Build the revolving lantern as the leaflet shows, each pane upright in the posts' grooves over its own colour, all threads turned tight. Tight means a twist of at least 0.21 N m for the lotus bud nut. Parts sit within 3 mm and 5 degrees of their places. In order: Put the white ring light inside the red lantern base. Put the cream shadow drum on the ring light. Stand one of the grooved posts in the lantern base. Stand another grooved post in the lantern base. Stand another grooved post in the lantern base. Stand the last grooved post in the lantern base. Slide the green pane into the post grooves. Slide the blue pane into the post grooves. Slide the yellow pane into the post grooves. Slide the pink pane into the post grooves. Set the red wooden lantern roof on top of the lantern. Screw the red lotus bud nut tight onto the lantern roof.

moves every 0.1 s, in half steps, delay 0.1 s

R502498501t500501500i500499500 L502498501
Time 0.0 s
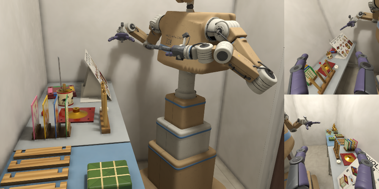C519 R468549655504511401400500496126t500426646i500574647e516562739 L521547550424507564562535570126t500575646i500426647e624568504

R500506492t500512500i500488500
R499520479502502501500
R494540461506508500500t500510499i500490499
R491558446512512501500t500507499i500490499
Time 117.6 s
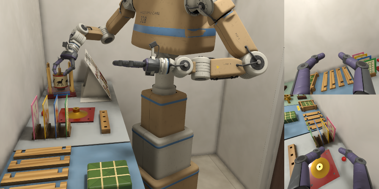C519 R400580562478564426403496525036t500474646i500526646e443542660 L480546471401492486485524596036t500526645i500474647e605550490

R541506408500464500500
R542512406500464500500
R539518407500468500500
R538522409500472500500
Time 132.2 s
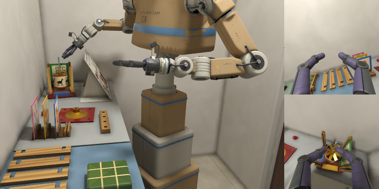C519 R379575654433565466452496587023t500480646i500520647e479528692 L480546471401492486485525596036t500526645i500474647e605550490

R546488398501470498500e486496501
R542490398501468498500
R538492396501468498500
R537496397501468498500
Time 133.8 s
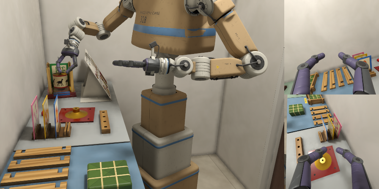C519 R404577563487571431401496514023t500480646i500520647e437536658 L480546471401492486485524596036t500526645i500474647e605550490

R503516393503474499500
R503520393502476501500
R502524399502478501500
R501528401502478501500
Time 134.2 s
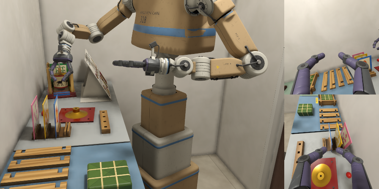C519 R405582540502572431400497494023t500480646i500520647e430537634 L480546471401492486485524596036t500526645i500474647e605550490

R501532419502484501500
R503534449501490503500
R501526478
R502514492500500500500
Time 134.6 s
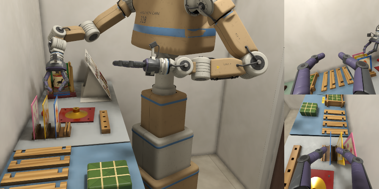C519 R405589522510573433402496481023t500480646i500520647e428532614 L480546471401492486485524596036t500526645i500474647e605550490

R501504498
hold
hold
hold
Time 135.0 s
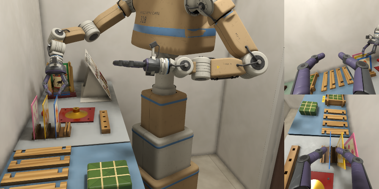C519 R405591521511573433402496480023t500480646i500520647e429532611 L480546471401492486485524596036t500526645i500474647e605550490

hold
R503498504
R502498505
hold
R500496504
hold
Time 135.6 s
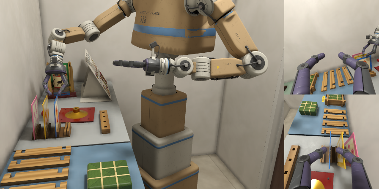C519 R405591521510573433402496481023t500480646i500520647e429532612 L480546471401492486485524596036t500526645i500474647e605550490

hold
R505506498t500504500i500496500
R508516493500498500500t500504499i500494498
R510524490t500503500i500497500
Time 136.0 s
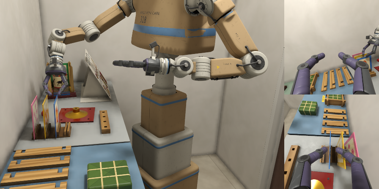C519 R405592521511573433402496480019t500482646i500518647e429532612 L480546471401492486485524596036t500526645i500474647e605550490

R508524489t500505499i500493498
R507522492t500499501i500501501
R505514496t500499501
R502506501499500502500
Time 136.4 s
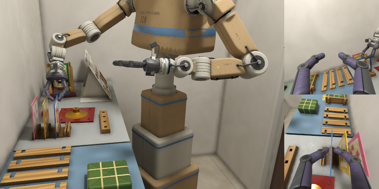C519 R407598518511573433402496480013t500484646i500514646e431532607 L480546471401492486485524596036t500526645i500474647e605550490

hold
R503498504
hold
Rt500506500i500495500
hold
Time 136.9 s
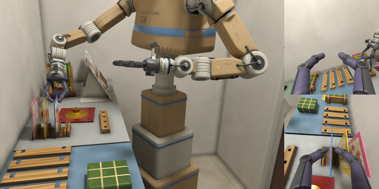C519 R407599518511573433402496480016t500484646i500516647e431533607 L480546471401492486485524596036t500526645i500474647e605550490

Rt500506500i500495500
Rt500506500i500495500
Rt500506500i500495500
Ri500495500
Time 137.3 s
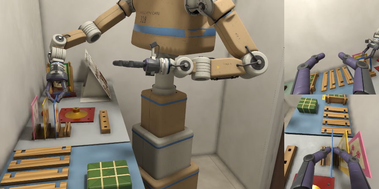C519 R407599518511573433402496480001t500492647i500510647e431533607 L480546471401492486485524596036t500526645i500474647e605550490

Rt500504498i500495498
Rt500509495i500486493
Rt500515492i500478488
Rt500516491i500477487
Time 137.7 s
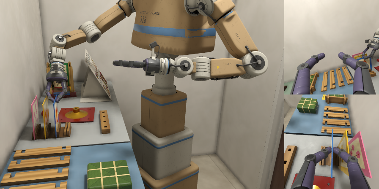C519 R407599518511573433402496480000t500494646i500508647e431533607 L480546471401492486485524596036t500526645i500474647e605550490

R503494504i500476487
R503480504
R503460504
R505434507500506500500
R508418515500516500500
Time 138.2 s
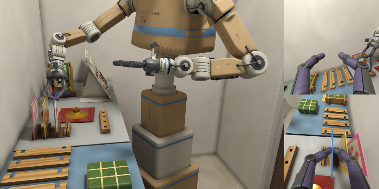C519 R407595518511573433402496480000t500494646i500508646e430533609 L480546471401492486485524596036t500526645i500474647e605550490

R510428537498524499500
R510450558498528499500
R511468576501532498500
R511474585501536498500e514522587
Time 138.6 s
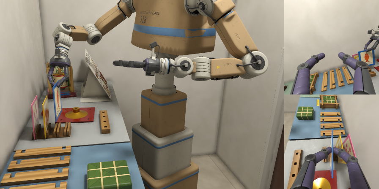C519 R408581525500573432400496495000t500494646i500508646e431537621 L480546471401492486485524596036t500526645i500474647e605550490

R511474576498528499500
R510474558498518499500
R505482532500508500500
hold
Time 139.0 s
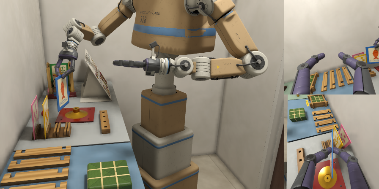C519 R409576541486573433401496516000t500494646i500508646e433540637 L480546471401492486485524596036t500526645i500474647e605550490

hold
hold
hold
hold
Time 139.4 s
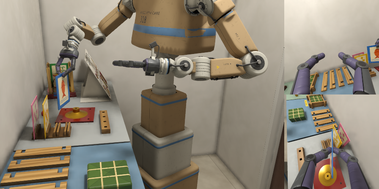C519 R409575542486573433402496517000t500494646i500508646e433540638 L480546471401492486485524596036t500526645i500474647e605550490

hold
hold
R503498499
hold
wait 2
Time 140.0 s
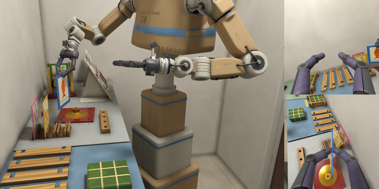C519 R409575542486573433402496517000t500494646i500508646e433540638 L480546471401492486485524596036t500526645i500474647e605550490

B496500498
B486500491
R504496505 B471499481
B457499472
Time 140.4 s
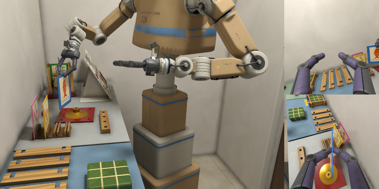C519 R411576545485573434402497519000t500494646i500508646e436540640 L480547473401492488487524596036t500526645i500474647e606549491

B447500466
B443500463
B443500463
B447500466
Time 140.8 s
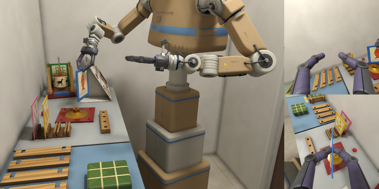C519 R429575572478573435404496528000t500494646i500508646e460540661 L491546493400492498496525597036t500526645i500474647e616549496

B458499473
B471499481
B486500491
hold
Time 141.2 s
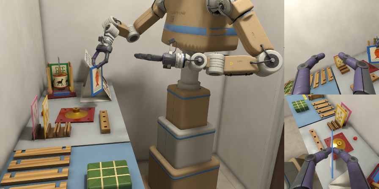C519 R442575588473573437407496535000t500494646i500508646e482540676 L498546505400492505503525597036t500526645i500474647e623550499

hold
hold
hold
hold
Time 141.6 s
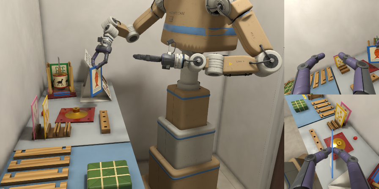C519 R441576587473573437407496535000t500494646i500508646e483540677 L497546504400492505503524597036t500526645i500474647e624550499

R493490510500502500500
R474486517500506500500 L500498500
R452476525500512500500
R435468532500518500500
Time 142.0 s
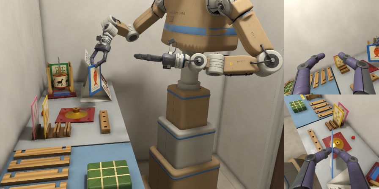C519 R438574590472573438408496538000t500494646i500508646e483539678 L497546504400492505503524597036t500526645i500474647e624550499

R423462537500522500500
R415458536500528500500
R413456537499532502500
R417458539499532502500
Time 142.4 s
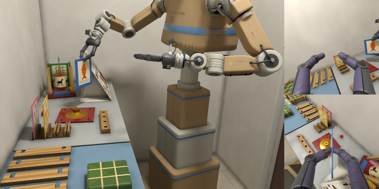C519 R420566597461573444416497554000t500494646i500508646e478533677 L497546504400492505503524597036t500526645i500474647e624550499

R419458544500532500500
R417456549500534500500
R422456553502536501500
R427456559501536503500
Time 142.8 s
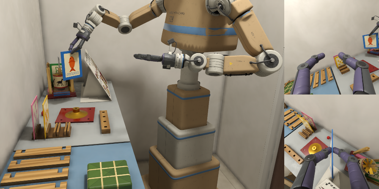C519 R402558607450573454431497572000t500494646i500508646e473526675 L497546504400492505503524597036t500526645i500474647e624550499

R431458564499536502500
R436458570499534502500
R441460576502532501500
R446462577502530501500t500514493i500475486e490478493
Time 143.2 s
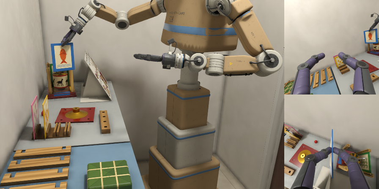C519 R386550621440573468451497587000t500494646i500508646e469519674 L497546504400492505503524597036t500526645i500474647e624550499

R458468575499524502500e494490492
R470476562499518502500e497496495
R479482548502514501500e497494497
R485490535502510501500
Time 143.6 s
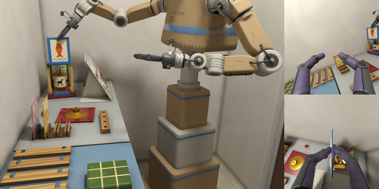C519 R377545636436573478465498594000t500494646i500508646e468516674 L497546505400492505503524597036t500526645i500474647e624550499

R493500523500506500500
R497508516499504502500
R500514506
R502514501
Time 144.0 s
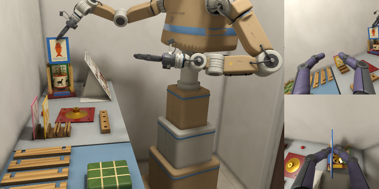C519 R375546641435573481469497595000t500494646i500508646e468515675 L497546505400492505503524597036t500526645i500474647e624550499

R504510499
R504506499
hold
hold
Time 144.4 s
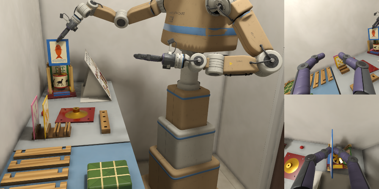C519 R375549641434573481469497595000t500494646i500508646e469517675 L497546505400492505503524597036t500526645i500474647e624550499

hold
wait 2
R504496499
hold
hold
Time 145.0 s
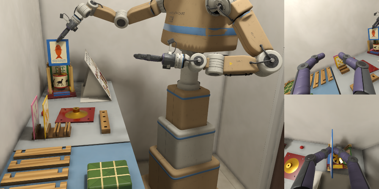C519 R375549641434573481469497595000t500494646i500508646e469517675 L497546505400492505503524597036t500526645i500474647e624550499

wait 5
R503500497
R504504495
R504504495
R503502497
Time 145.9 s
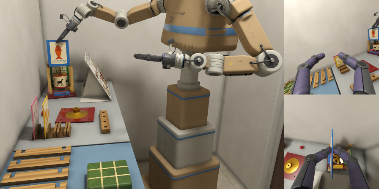C519 R375550640434573481469497595000t500494646i500508646e469518675 L497546505400492505503524597036t500526645i500474647e624550499

hold
R504498499
R504502499
R504506499
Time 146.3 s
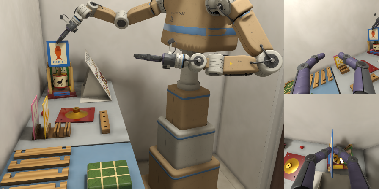C519 R375550640434573481469497595000t500494646i500508646e469518675 L497546505400492505503524597036t500526645i500474647e624550499

R503508499
R502508501
hold
hold
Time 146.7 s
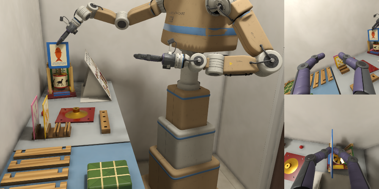C519 R375553639435573481469497595000t500494646i500508646e469520675 L497546505400492505503524597036t500526645i500474647e624550499

R504496499
hold
R504498499
R503510499
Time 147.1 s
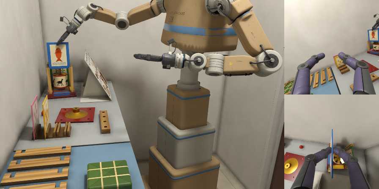C519 R375553639434573481469497595000t500494646i500508646e469520675 L497546505400492505503524597036t500526645i500474647e624550499

R502526501
R502544501501500498500
R502556501
R504564499
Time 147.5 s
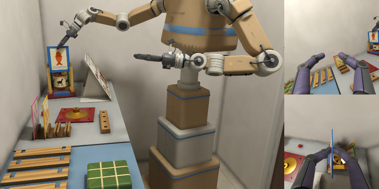C519 R375561639435574481469497595000t500494646i500508646e470522675 L497546505400492505503524597036t500526645i500474647e624550499

R504564499
R504562501
R504564501
R503562499e506512489
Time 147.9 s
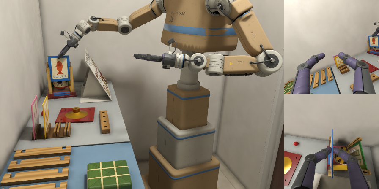C519 R375575639435574481469497595000t500494646i500508646e473527675 L497546505400492505503524597036t500526645i500474647e624550499

R504562499e503510484
R504554501e502508482
R504548501
R504532499
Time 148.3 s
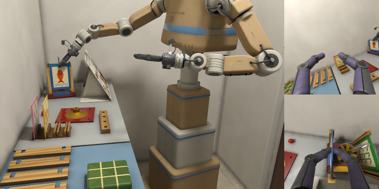C519 R375589639435574481469497595000t500494646i500508646e474530672 L497546504400492505503524597036t500526645i500474647e624550499

R504518499
R504506501
R504498501502500501500
hold
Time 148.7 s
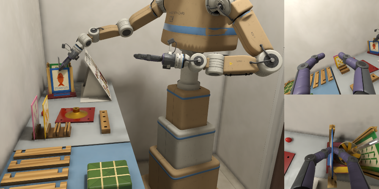C519 R375593639435574481469497595000t500494646i500508646e474531670 L497546504400492505503524597036t500526645i500474647e624550499

R503498499
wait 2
Rt500511495i500481490
Rt500504498i500493497
Rt500499500i500501500
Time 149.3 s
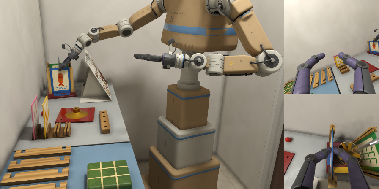C519 R375593639435574482469496595000t500494646i500508646e474531669 L497546504400492505503524597036t500526645i500474647e624550499

Rt500497500i500503500
Rt500495500i500505500
Rt500487500i500511500
Rt500490500i500508500
hold
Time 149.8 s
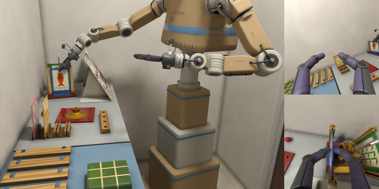C519 R375593639435574482469496595010t500487646i500514647e474531669 L497546504400492505503524597036t500526645i500474647e624550499

Rt500499500i500501500
hold
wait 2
R504492501
R510478503
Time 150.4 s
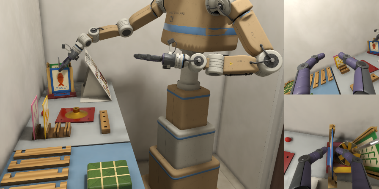C519 R375593639435574482469496595021t500481646i500519647e474531669 L497546504400492505503524597036t500526645i500474647e624550499

R518460504
R528438505503494503500
R537418503505488504500
R549410503506484506500e514494555
